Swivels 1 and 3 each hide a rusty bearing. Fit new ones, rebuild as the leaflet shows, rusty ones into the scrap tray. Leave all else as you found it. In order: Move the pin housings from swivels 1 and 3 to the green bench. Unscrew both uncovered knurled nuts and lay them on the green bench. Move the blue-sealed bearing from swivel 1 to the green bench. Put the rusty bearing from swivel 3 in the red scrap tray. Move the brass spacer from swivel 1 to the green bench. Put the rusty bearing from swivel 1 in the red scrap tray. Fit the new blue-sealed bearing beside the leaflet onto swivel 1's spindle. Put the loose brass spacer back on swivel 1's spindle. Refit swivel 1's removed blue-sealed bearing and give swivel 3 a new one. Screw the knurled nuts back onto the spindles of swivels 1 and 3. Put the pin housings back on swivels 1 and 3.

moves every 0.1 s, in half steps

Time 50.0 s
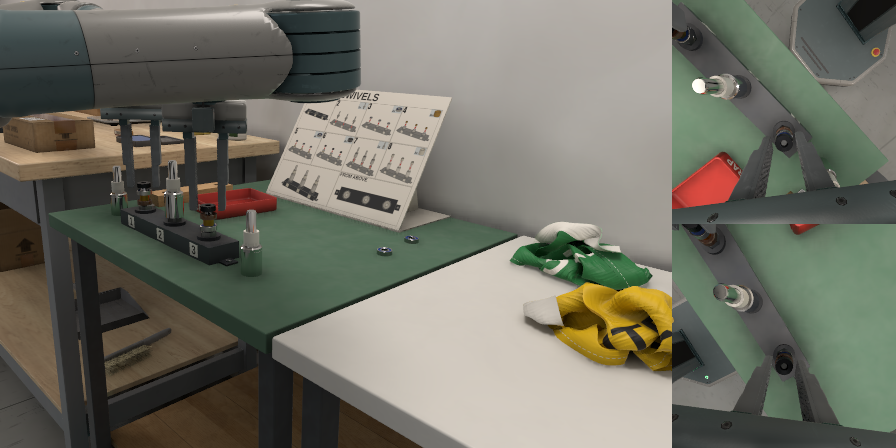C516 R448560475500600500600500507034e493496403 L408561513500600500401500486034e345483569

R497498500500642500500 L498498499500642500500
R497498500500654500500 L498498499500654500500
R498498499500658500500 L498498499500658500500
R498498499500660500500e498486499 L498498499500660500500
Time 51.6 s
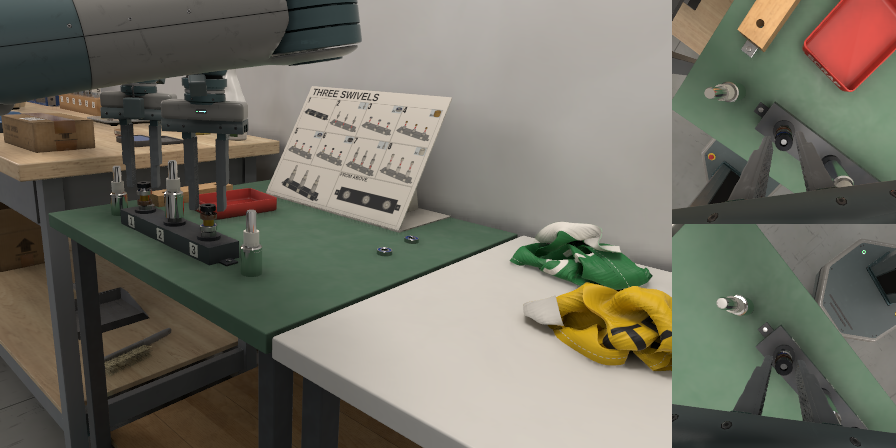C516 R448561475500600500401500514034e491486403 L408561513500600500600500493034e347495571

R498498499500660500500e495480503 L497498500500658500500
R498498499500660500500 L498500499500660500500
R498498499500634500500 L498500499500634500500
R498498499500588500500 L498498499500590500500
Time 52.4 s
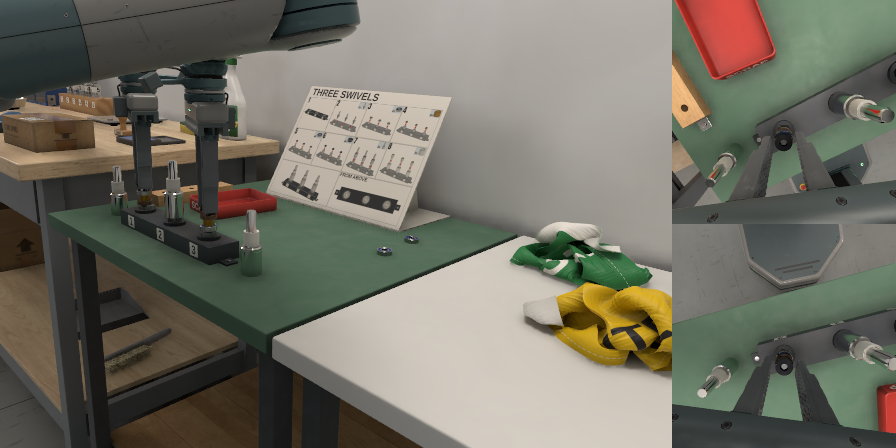C516 R448561475500600500461500592034e491483403 L408561513499600500546501411034e347498571

hold
R498498499500500500466 L498498499498500499466
hold
hold
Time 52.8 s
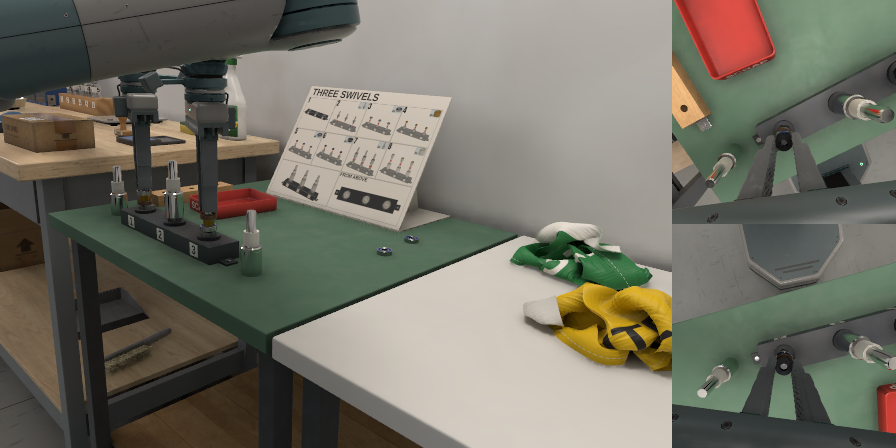C516 R448561475500600500461500592023e491483403 L408561513500600500545500411023e347498571

hold
R498498499500474500500 L498498499501474498500
R497498500500428500500e503508500 L498498499503428500500e502490501
R497498500500384500500 L498498499502384501500
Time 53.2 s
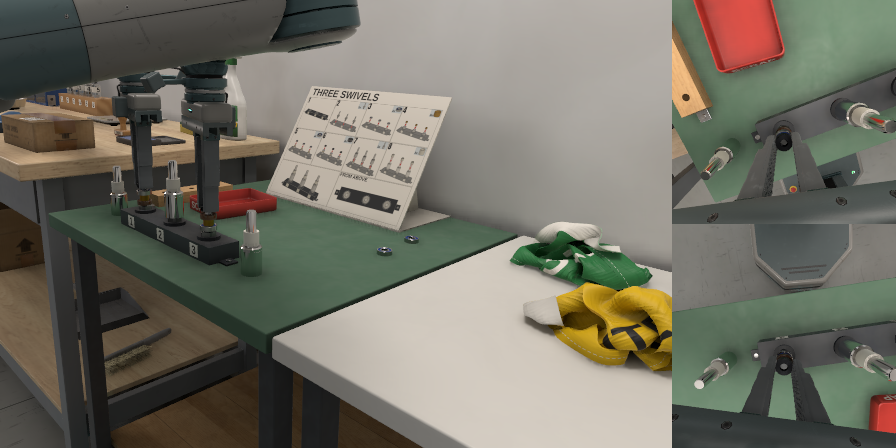C516 R448561475500600500444500583023e491483403 L408561513500600500561500421023e347498571

R497498500500358500500 L498498499500358500500
R497498500500346500500e504520501 L498498499500346500500e497482500
R498498499500342500500 L498498499500342500500
R497498497502340501500 L498498499500340500500
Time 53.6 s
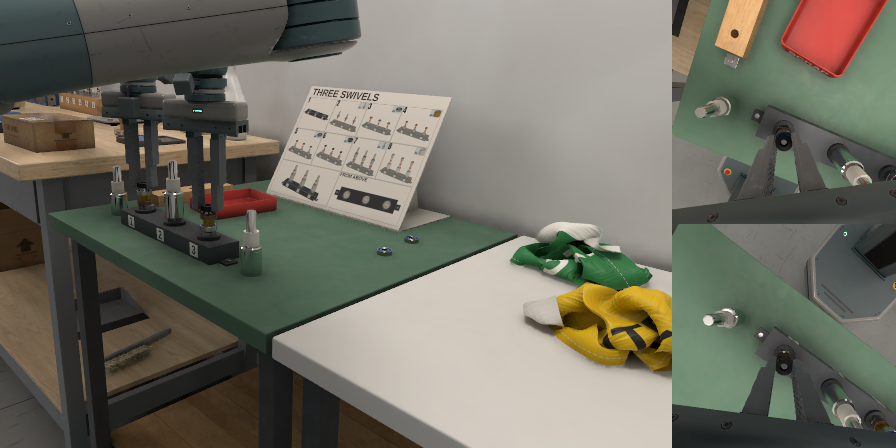C516 R448560475500600500404500527023e491486403 L408561513500600500598500480023e346495571

R497498497502340501500e503520500 L498498499500340500500
R497498497500340500500 L498498499500340500500
R496498499500340500500 L497498497500340500500
R496498499500340500500e502518504 L497498497500340500500e498484499
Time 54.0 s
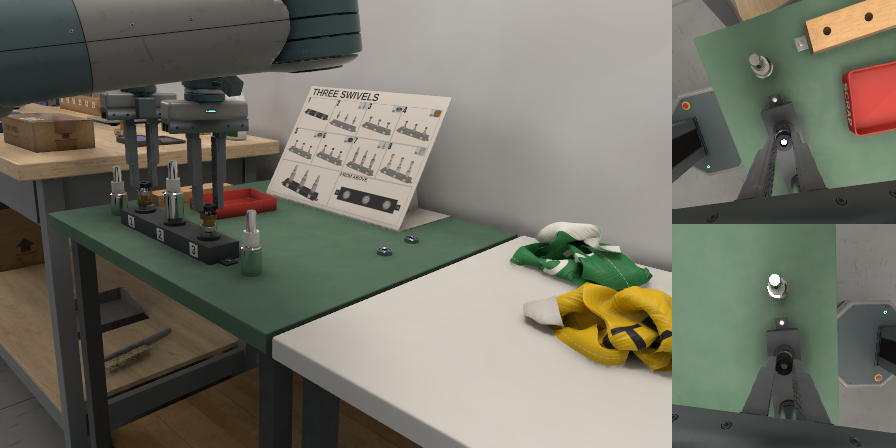C516 R448560475500600500423501437023e492488403 L408560513500600500573500569023e346492571

R496498499499340502500 L497498497499340502500
R497498497499340502500 L497498497499340502500
R497498497500340500500e502518504 L497498497499340502500e500484497
R497498497500340500500 L497498497500340500500
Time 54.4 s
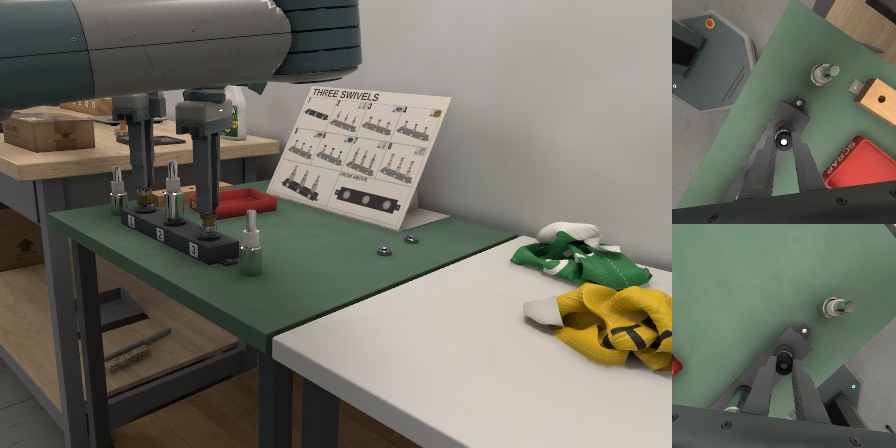C516 R448560475500600500497500400023e492491403 L408560513500600500496500600023e346490570

R497498497500340500500 L497498497500340500500
R497498497500340500500e502516504 L497498497498340499500e494480498
R498498499500340500500 L498498499498340499500
R498498499500340500500 L498498499498340499500
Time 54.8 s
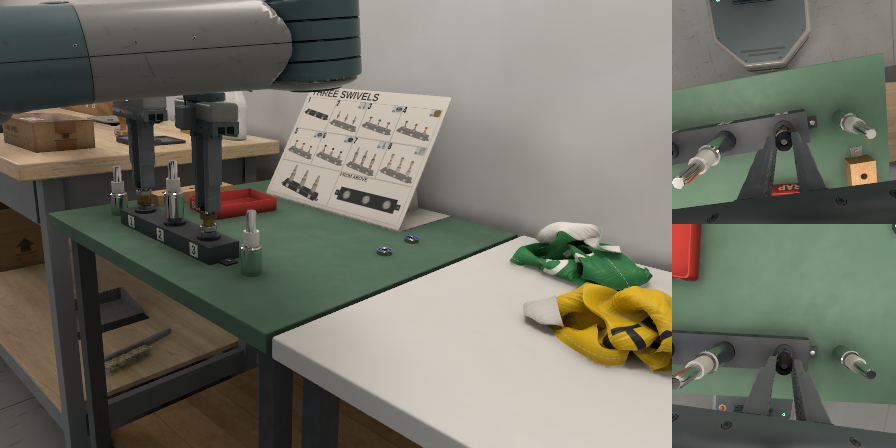C516 R448560475500600500566500425023e492493403 L408560513500600500429500570023e346486570

R498498499500340500500e499516507 L498498499498340499500
R498498499500340500500 L498498499500340500500
R498496499500366500500 L498496499500366500500
R498492499500412500500 L498492499500412500500
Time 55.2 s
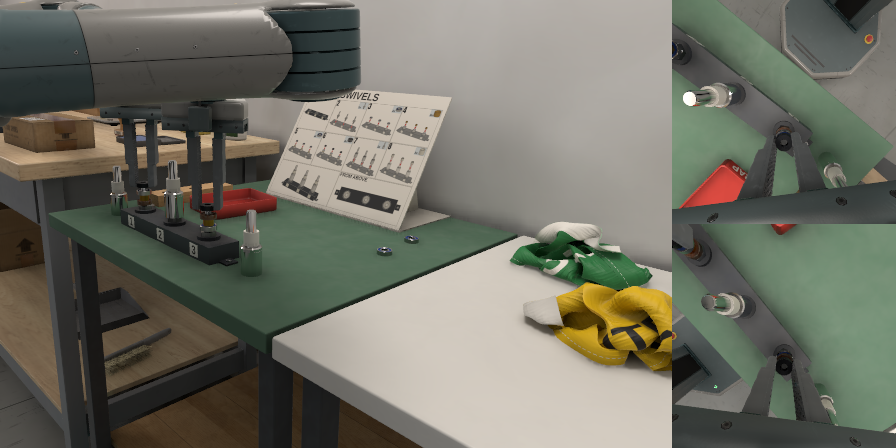C516 R448560475500600500600500506023e493496403 L408560513500600500401500487023e345483569

R498486499 L498484499e497482497
R498478499 L498478499
R498478499 L498478499
L498484499500498500500
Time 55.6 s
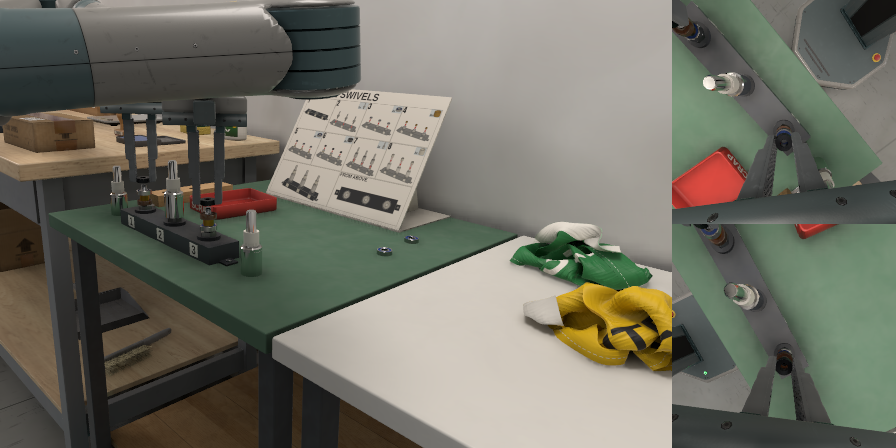C516 R448558475500600500598500517023e493495403 L408558513500600500403500476023e345480569

R498492499
hold
hold
hold
R495486512500504500500 L494488510500502500500
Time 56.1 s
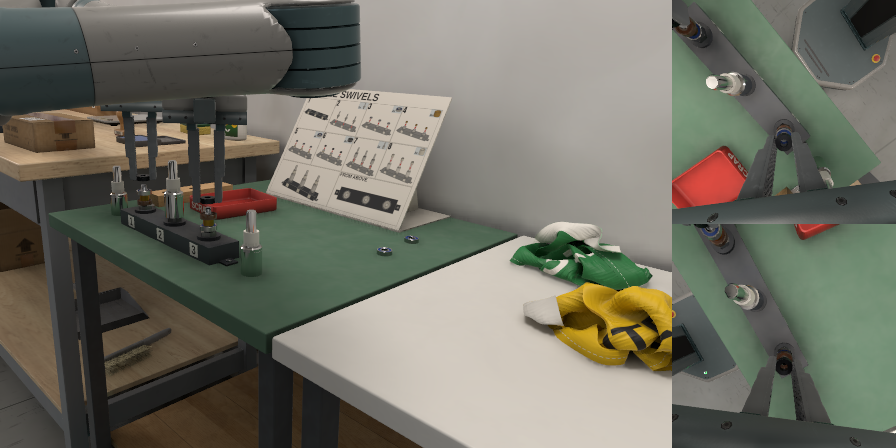C516 R448557475500600500598500517023e493495403 L408557513500600500403500475023e345480569

R492480528500508500500 L488482526500504500500
R491492559500520500500 L484494555500510500500
R497518580500532497500e482502572 L487518579500516500500
R517548581500542497500 L507548583500520500500
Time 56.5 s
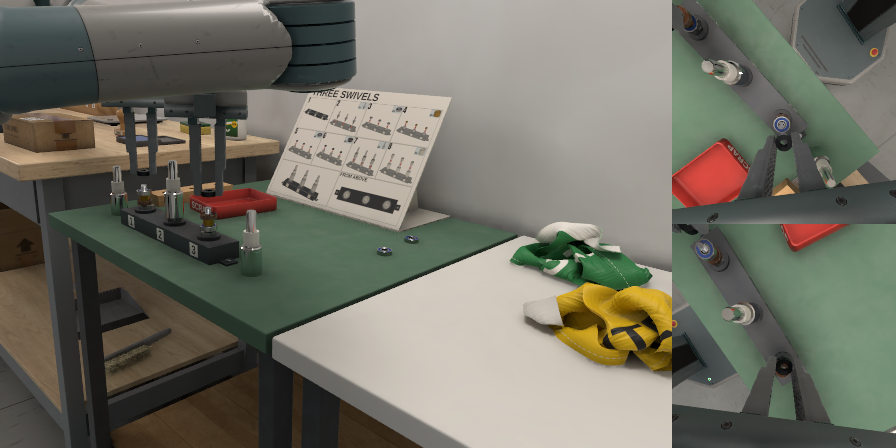C516 R447556482499600499600501509023e491494410 L407556519500600500402500479023e339481571

R543568564501548498500 L533568571500522500500
R568578532503546500500 L561578542501522498500
R581580504503540500500 L576580516503520500500
R573576489503530500500 L569574499
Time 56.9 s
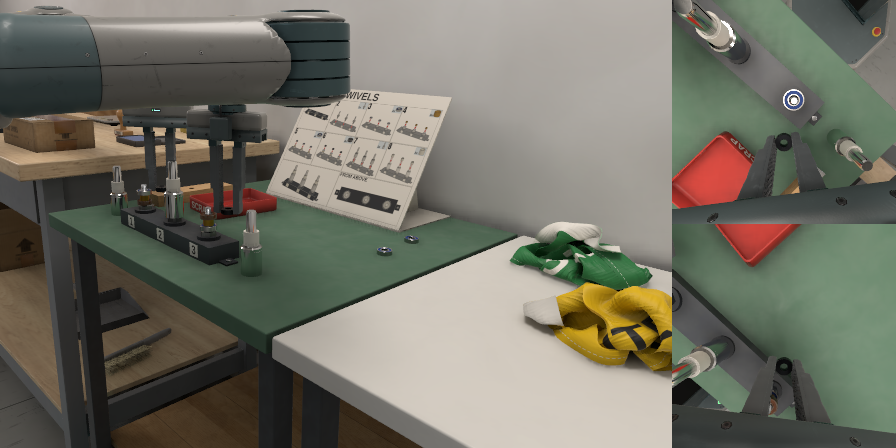C516 R455567490500600499599500485023e491500413 L414567529500600499400500491023e342489572

R551568486501520498500 L552566492501510498500
R529550491 L529552494
R511536494 L511538496e518520494
R503526497 L503528497
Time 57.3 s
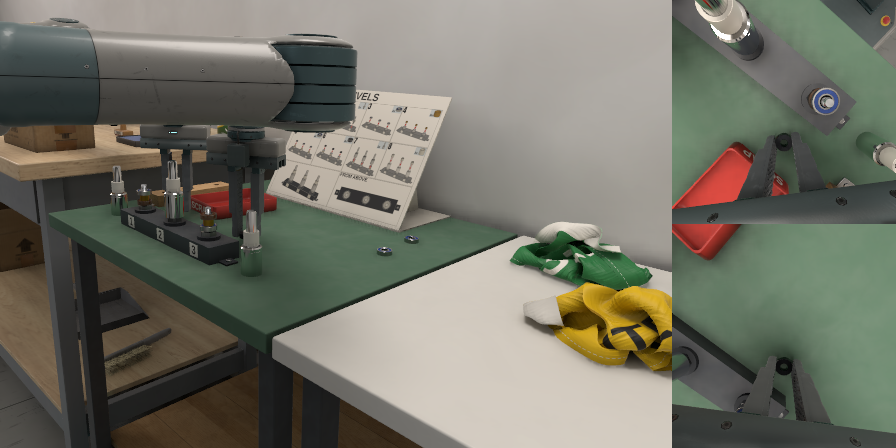C516 R462576488500600500597500477023e492505409 L420576528500600500400500495023e348495570

R500522497 L500520497
R498516499 L500514497
R500510500500500500517 L498510499500500500517
hold
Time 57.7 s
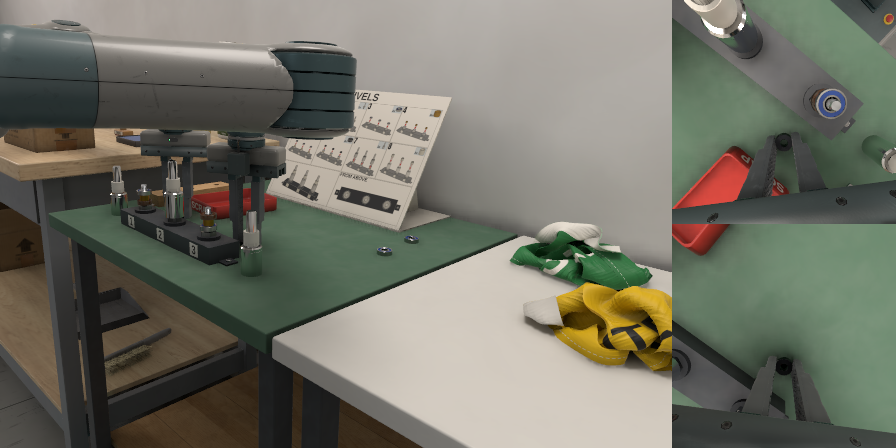C516 R462580488500600500597500477028e492507409 L421580528500600500400500495032e348496570

R498502499 L498502499
hold
hold
R498498499
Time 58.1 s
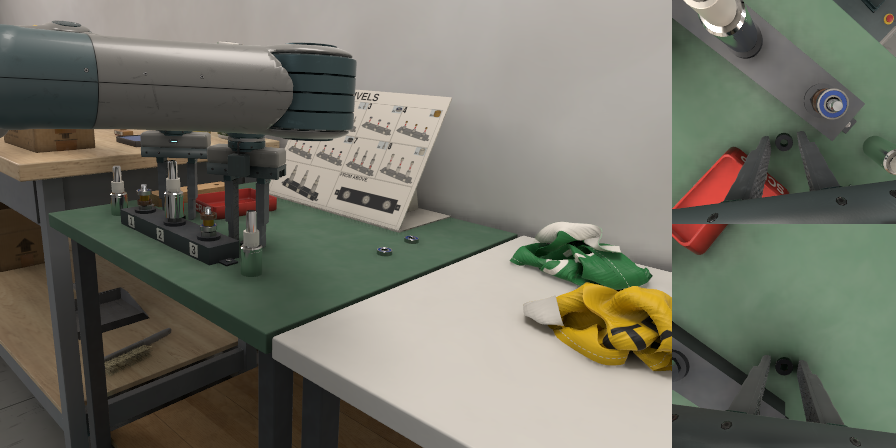C516 R462580488500600500597500477040e492507409 L421580528500600500400500495040e349496570

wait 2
R498482499e500486503 L497482500
R497468500 L498466499
R493458502500498500500 L497446497
R486458504500496500500 L492434493500498500500
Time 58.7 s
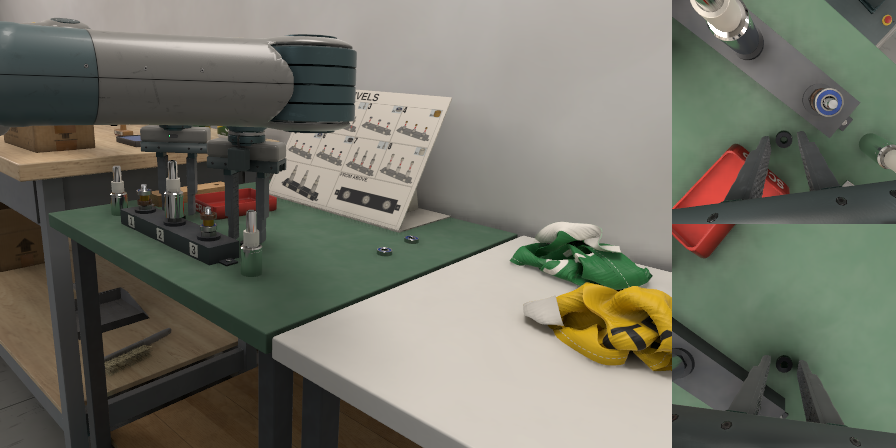C516 R462578488500600500597500477040e492505409 L421578528500600500400500495040e348494570

R475458507500494500500 L486414485500496500500
R465454510500490500500 L480396477500494500500
R457452510500488500500 L472384465500492500500
R451450508500486500500 L460386455500488500500e485428490
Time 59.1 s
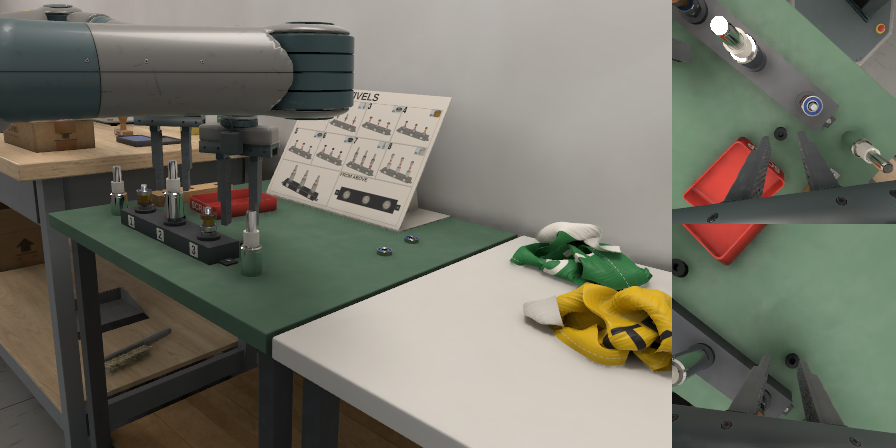C516 R458570490500600500598500481040e491501412 L418562525501600500400500493040e346486570

R449450504500484500500 L448416441500484500500
R452448498500482500500 L440454432500482500500
R454450486500478500500 L449500440
R460452476500476500500 L464534459499490502500
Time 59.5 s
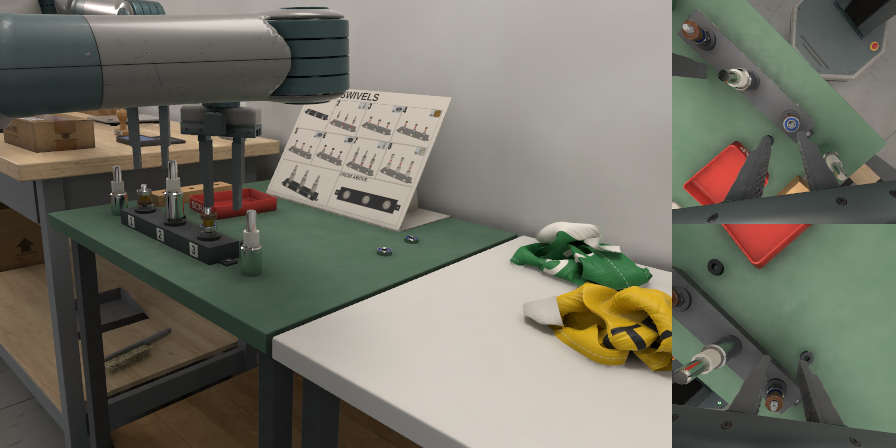C516 R451564490500600500599500489040e490497415 L411552517501600500401501485040e344478569

R470456461500474500500 L481550479
R479464450499476502500e508476467 L491550489
R491472440499476502500e511482454 L497542495
R500482436500480500500 L498534496
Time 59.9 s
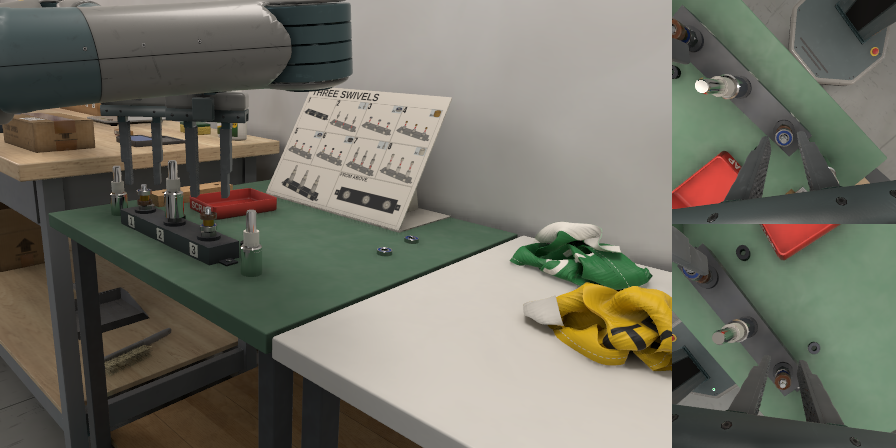C516 R447557484500600500600500504040e491493411 L408560513500600500402500482040e345482569

R504496443500484500500 L498524499
R507506456500488500500 L498516499
L498510499
R502504486
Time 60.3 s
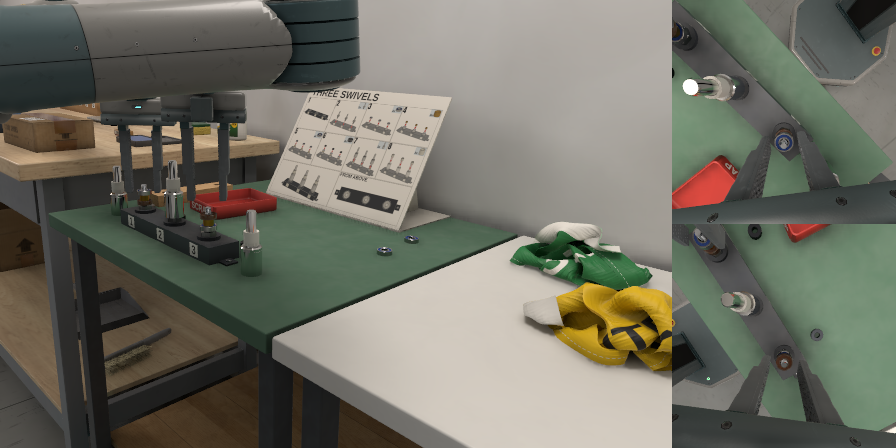C516 R448557476500600500599500511040e492493404 L408563513500600500402500482040e346484570

hold
hold
hold
L498498499500500500460
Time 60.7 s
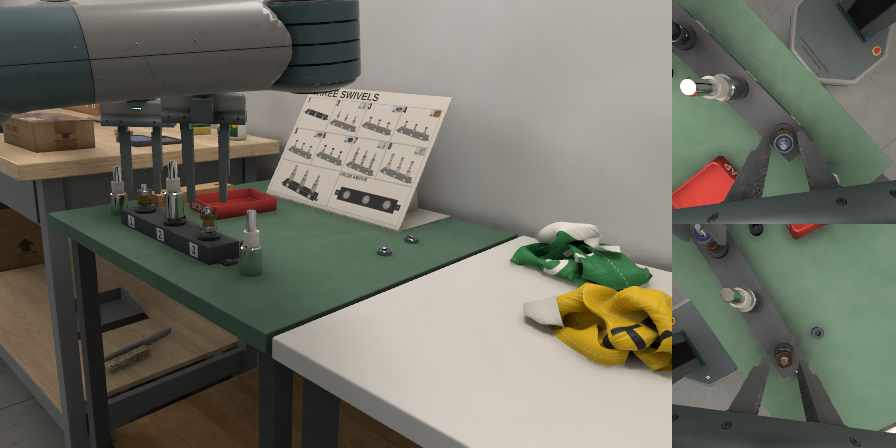C516 R448557475500600500599500512040e492494403 L408564513500600500402500482040e346485570

hold
hold
hold
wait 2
R498512499500498500500 L497472500
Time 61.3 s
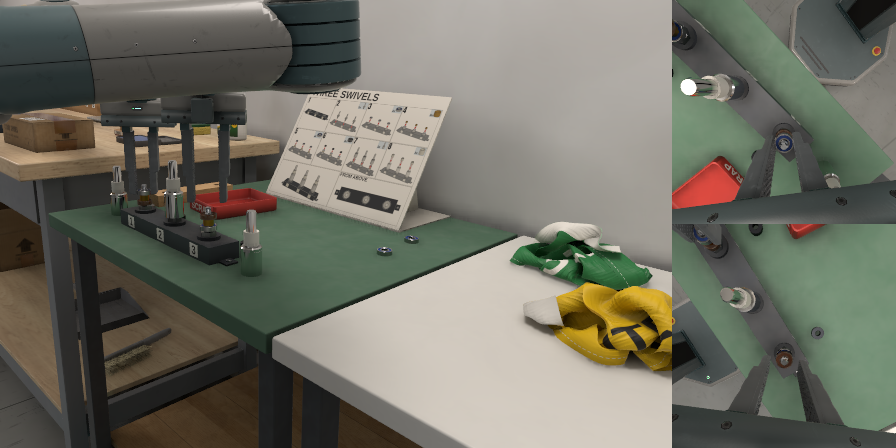C516 R448557475500600500599500512040e492494403 L408564513500600500402500482026e346485570

R498526499 L499446502
R498534499 L499432513
R498532499 L501440527502502501500
R498524499 L504470554500504500500
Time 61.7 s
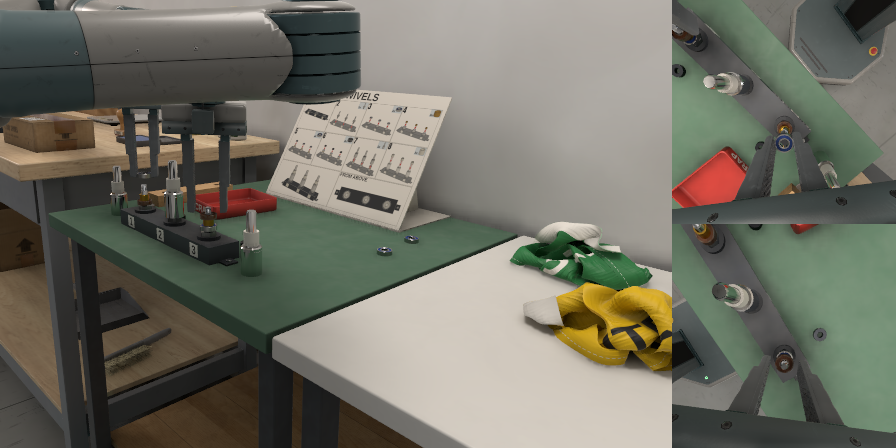C516 R448561475500600500599500512040e493496403 L408556515500600500402500482026e344480569

R500518500 L507504577500506500500
L506538590500506500500
R497504500 L506564590501506498500e466548521
L506582579503506500500e477552517
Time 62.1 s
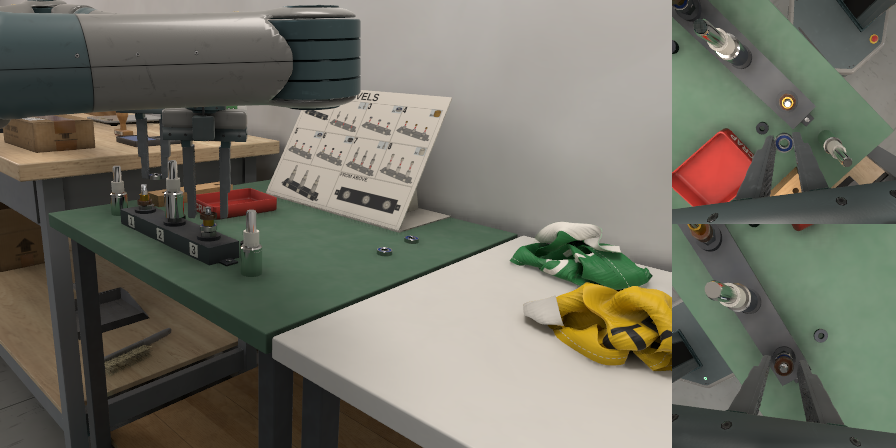C516 R448564475500600500599500512040e493498403 L410561529500600499401500486026e338485572

L505590568501506498500e483554514
R498498499 L502588549
L502576534
L500558518
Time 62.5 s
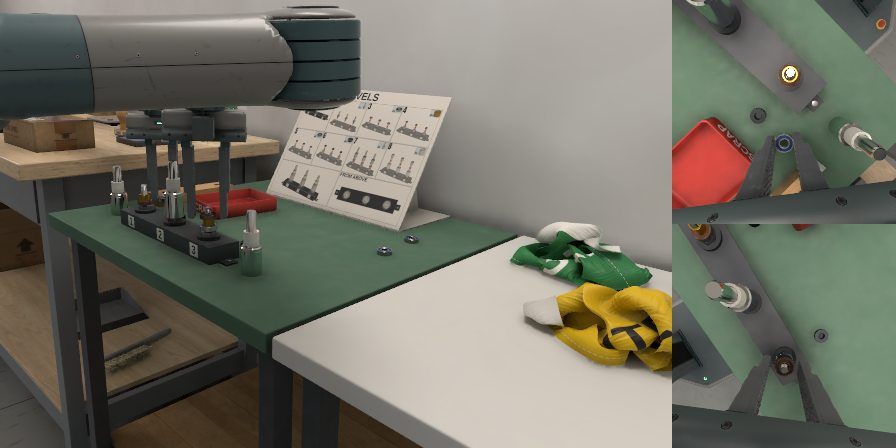C516 R448564475500600500599500513040e493498403 L411574537500600499401500488026e335492574

L499538507
L499526502
L498522499
L498516499
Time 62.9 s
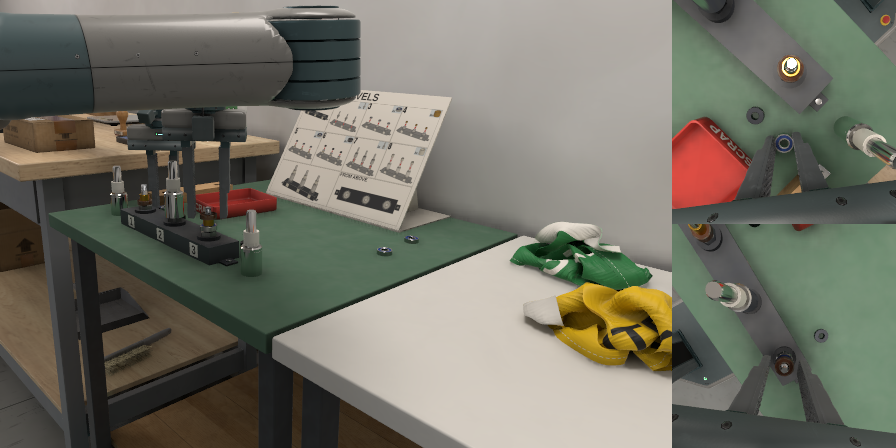C516 R448564475500600500599500513040e493498403 L411578537500600500401500488026e335496575

L498512499
hold
hold
hold
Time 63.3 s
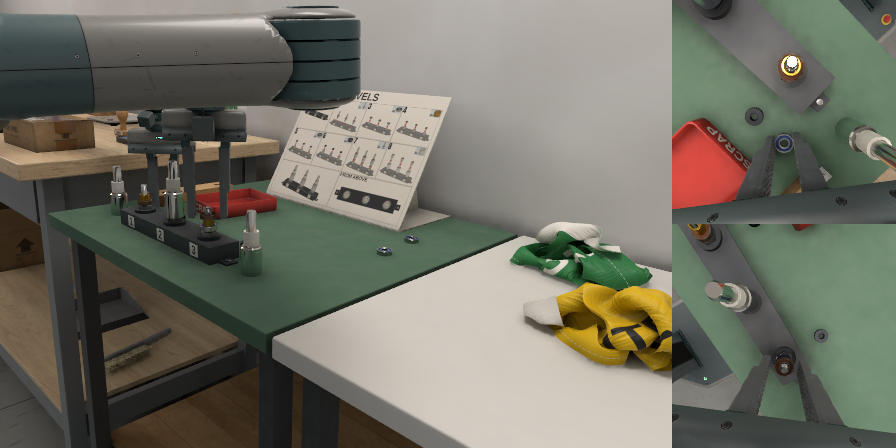C516 R448564475500600500599500512040e493498404 L410580537500600500401500488026e335497575

R498498499500500500460 L500498497500500500514
hold
hold
L498498499
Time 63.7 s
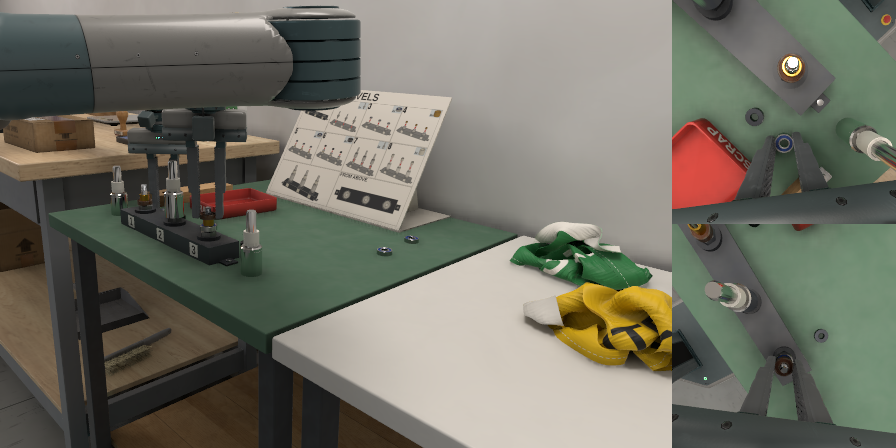C516 R448564475500600500599500512026e493498404 L411580537500600500401500488026e336497575

hold
hold
hold
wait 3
R498472499 L498482499
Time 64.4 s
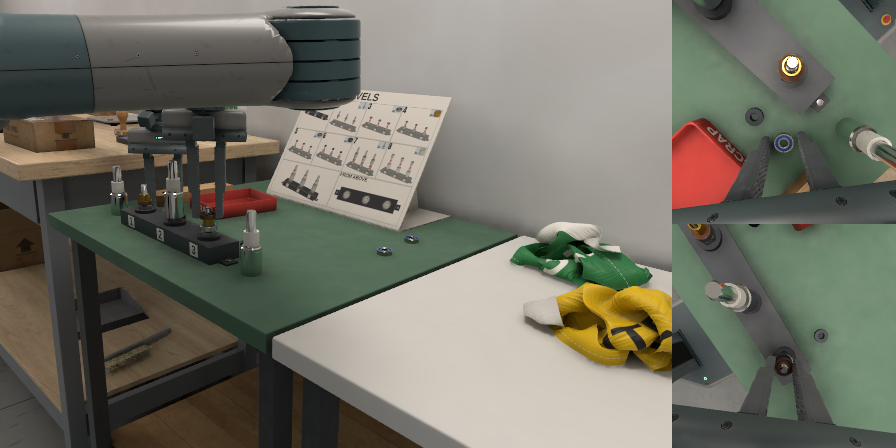C516 R448564475500600500599500512026e493498404 L411580537500600499401500488040e336497575

R499448502500502500500 L497468500
R494442522500506500500 L493454505
R491458547500514500500 L485452514
R486482586500524500500e478486584 L472446529
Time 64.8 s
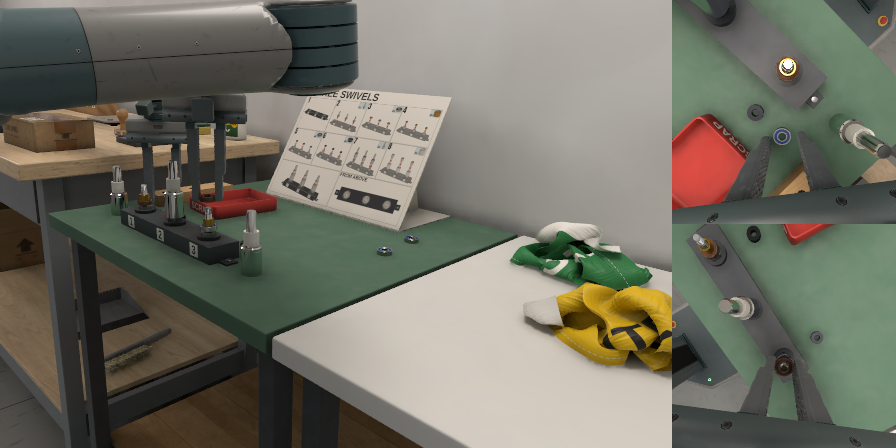C516 R447557479500600500600500508026e492494406 L409574538500600500401500488040e334494575

R486500620500532500500e467492612 L460440540
R482512640501536498500 L449432543
R478518650501540498500 L440428538
R478522653501540498500 L438426526e432462505
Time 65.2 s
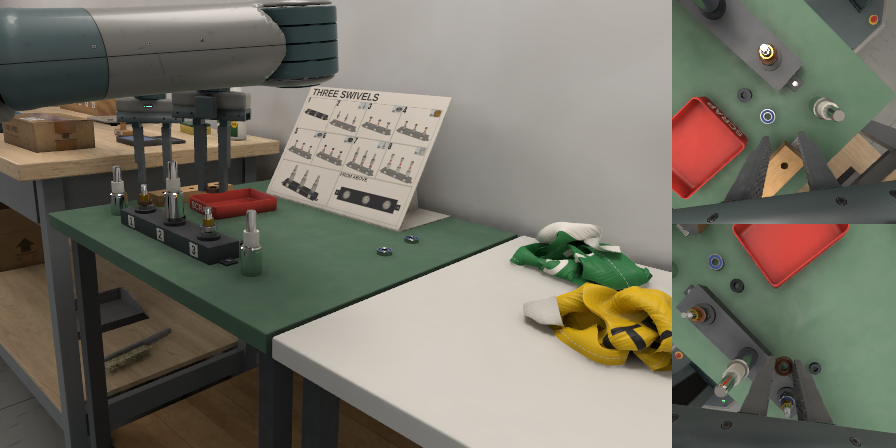C516 R445558498499600499600500492026e486493424 L403565544501600499401501488040e325490577

R478524653501542498500 L434424512502500501500
R480526652504540498500 L436424495
R480528652504542498500 L437424478
R480530652504540498500e411518624 L439430460
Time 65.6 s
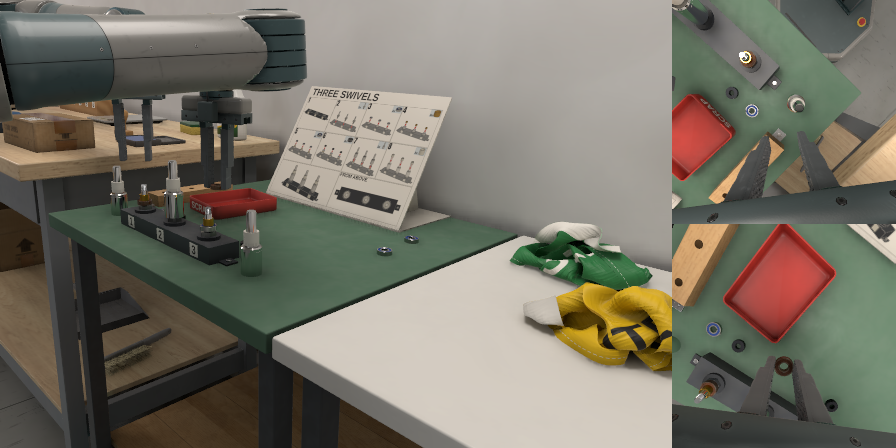C516 R442562521499600499596500471026e476496444 L393554545501600500401501488040e314484577

R481532647503540497500 L444436449
R484534626503534497500 L454454447
R489534599504528498500 L465472451
R494526561 L478486465
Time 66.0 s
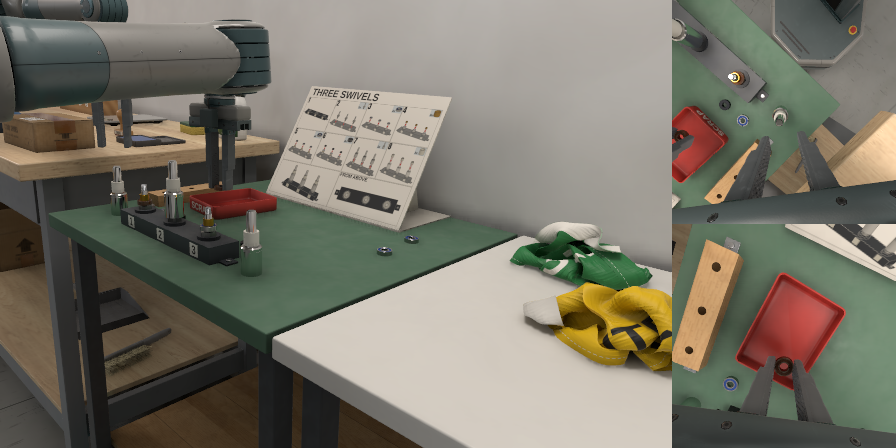C516 R439568544500600499587500452026e462499461 L385546537501600500401501488040e310479576

hold
hold
hold
hold
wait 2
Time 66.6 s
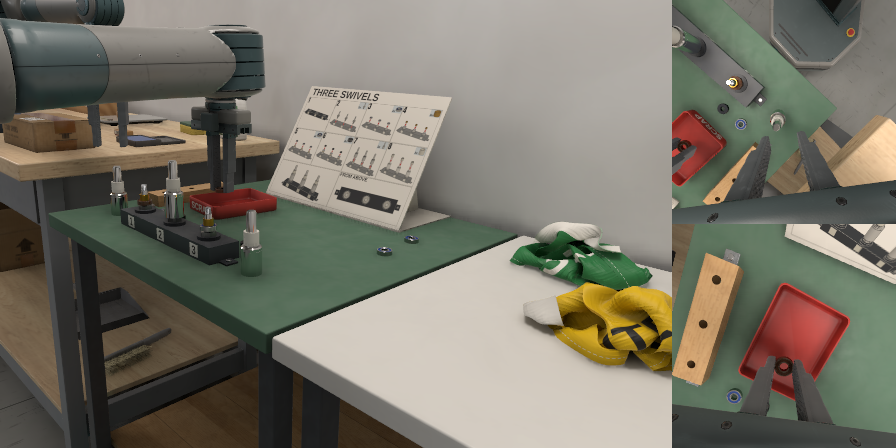C516 R439569547500600500586500450026e459500463 L384545536500600500401500488040e310479576

hold
hold
R501496496 L501498496
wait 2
L517498480
R500498497 L538500462500498500500
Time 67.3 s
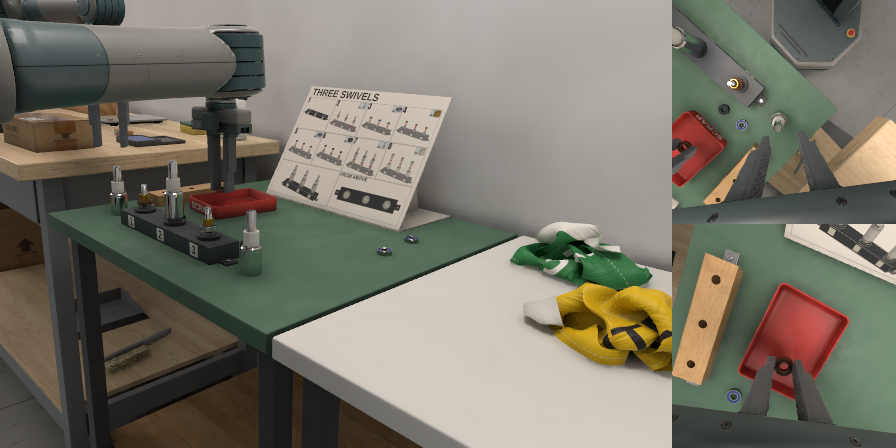C516 R439569546500600500586500450026e460500463 L385545535500600500401500488040e310479576

L565510437500496500500e596486488
L585524417500494500500e623488480
L596540408500494500500
L595550405501494498500
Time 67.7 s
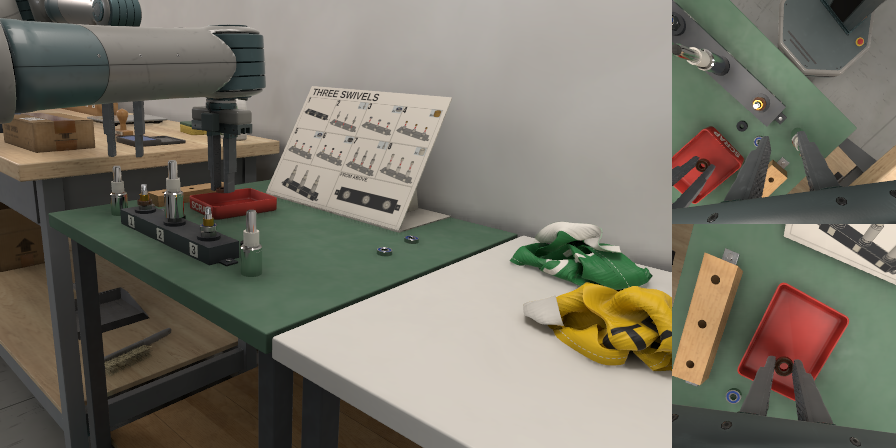C516 R439569546500600500586500450026e459500463 L398549523499600500401499485040e327476573

L582552418501494498500
L565548434
L539534457
L520518477498498499500
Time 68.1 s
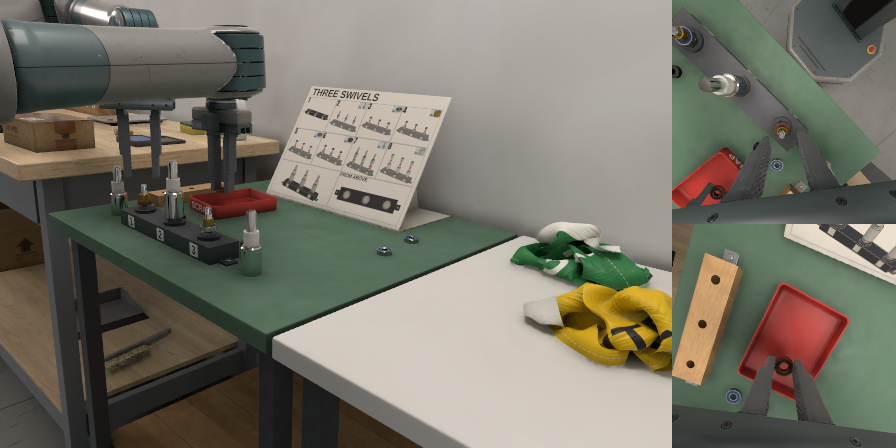C516 R439569546500600500586500450026e459500463 L407556514499600501401500483040e344479569

hold
hold
hold
hold
R500512497 L500524497
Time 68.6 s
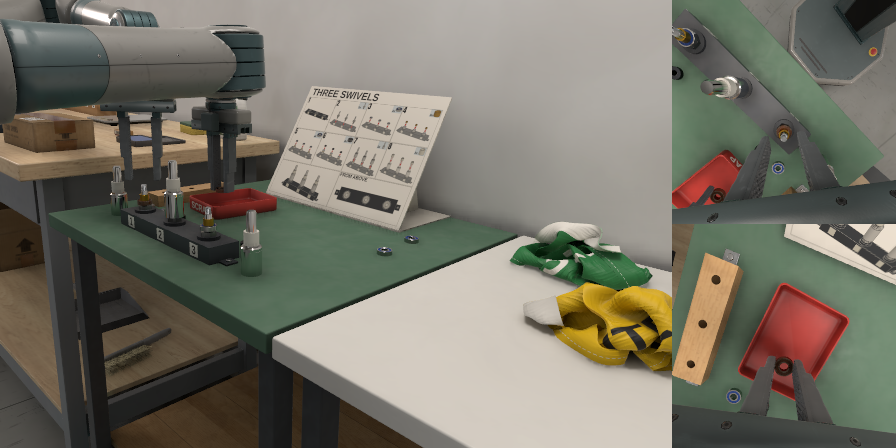C516 R439569546500600500586500450026e459500463 L408557513500600500402500482040e345479568

R500526497 L500546497
R500540497 L500554497
R500546497 L501544498
R500540497 L500528497
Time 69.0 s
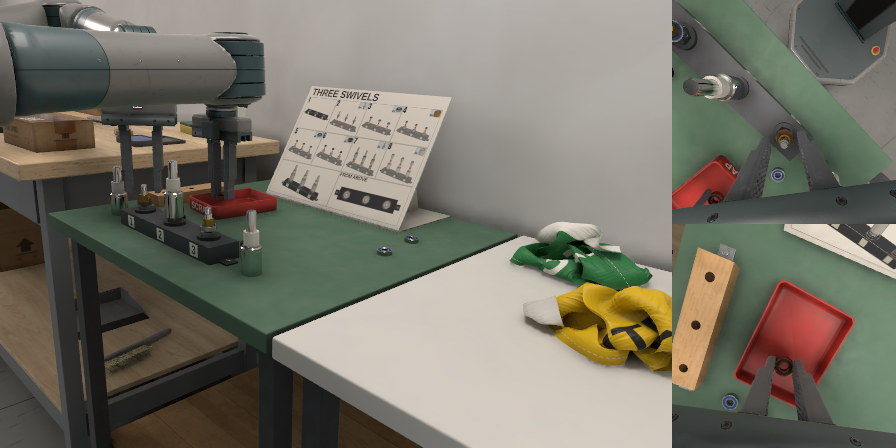C516 R439573546500600500586500450026e459504463 L408563513500600500402500482040e346484569

R500530497 L500516497
R500518497 L500510497
R500512497
hold
